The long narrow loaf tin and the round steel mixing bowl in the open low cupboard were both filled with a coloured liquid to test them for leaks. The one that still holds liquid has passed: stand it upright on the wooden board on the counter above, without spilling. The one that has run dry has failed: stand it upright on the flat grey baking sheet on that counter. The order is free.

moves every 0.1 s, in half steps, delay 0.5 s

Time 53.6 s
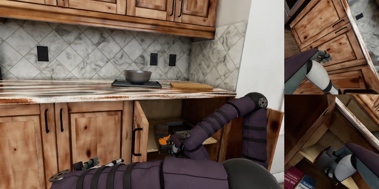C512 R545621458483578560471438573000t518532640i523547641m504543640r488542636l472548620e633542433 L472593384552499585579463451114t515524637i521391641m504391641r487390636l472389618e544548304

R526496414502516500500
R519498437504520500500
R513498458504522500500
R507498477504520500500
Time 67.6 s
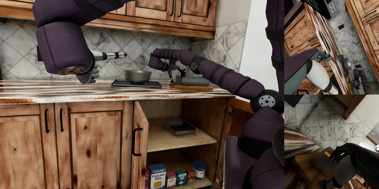C512 R569534565555581520575442532073t516499640i521588640m504586641r488585636l472591621e576503472 L472503384552499585579463451114t515524637i521391641m504391641r487390636l472389618e544458304

Rt499492499
R500502496t498491499
R500500496
R500490496t498491498
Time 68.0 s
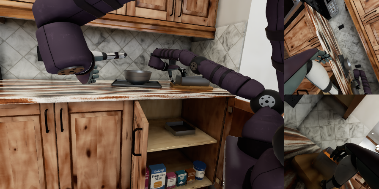C512 R569534565555581520575442532075t516498640i521588640m504588641r488589636l472591621e576503472 L472503384552499585579463451114t515524637i521391641m504391641r487390636l472389618e544458304

R500478498
R502454496
R505434493t501503501
R510422479t501506501
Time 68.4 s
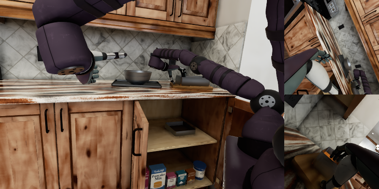C512 R569534565554581520575442532076t515497640i521588640m504588641r488589636l472591621e576503472 L472503384552499585579463451114t515524637i521391641m504391641r487390636l472389618e544458304

R516422462
R523434437
R530448416
R534462399
